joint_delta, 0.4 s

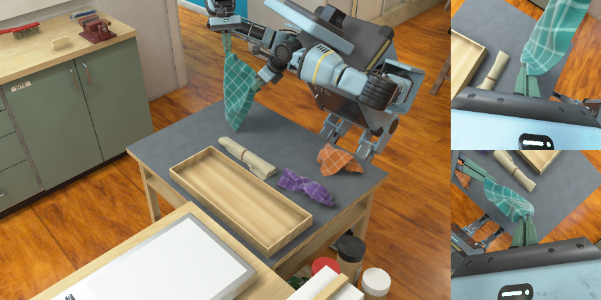R joints 151 50 -68 98 116 -106 5, 462 -231 1169, 22 29 -93, 82 -57 1, 3. L joints 150 21 -86 100 -69 63 10, 469 -71 1079, 17 -56 -81, -96 -29 0, 2. Torso joints 308. Base. Camera 1425 945 1890, -48 -62 -62, -76 65 -6

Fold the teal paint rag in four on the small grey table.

R468524516513528478404502 L502469518453558571441502
